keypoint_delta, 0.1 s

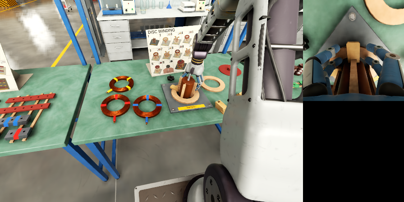R 238 480 602, 0 100 0, 82 0 -58, 61, tips 19 -39 146, 18 38 146, -18 38 146, -18 -38 146. Base. Camera 1374, 0 72 69, 100 0 0

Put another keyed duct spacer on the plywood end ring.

R501497501496500503504500497t500500501i500501500m500501500r500499500 B500500500
